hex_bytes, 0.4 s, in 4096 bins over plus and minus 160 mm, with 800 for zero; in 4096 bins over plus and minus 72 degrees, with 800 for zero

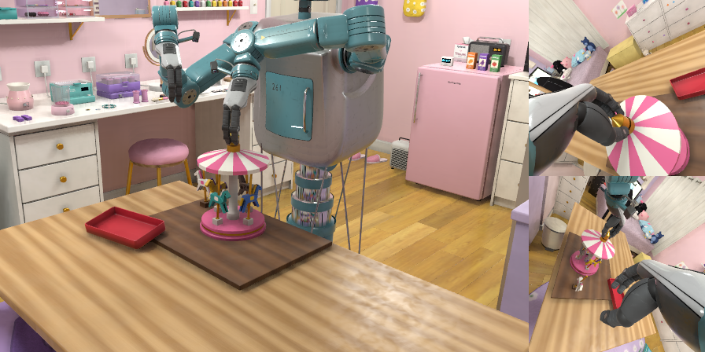R -236 289 1490, 0 100 0, 19 0 -98, 46, tips 15 16 125, 24 77 125, 6 77 125. L -64 341 1263, -1 100 1, 12 -1 99, 20, tips 15 -31 123, 24 -66 124, 6 -66 125. Base. Camera 587, 1 33 95, 100 -2 0

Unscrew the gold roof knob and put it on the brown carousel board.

8008008008008008008438008008008008008008008008007F980C7F78037FE2FAF3B800800800800800800800800800800800800
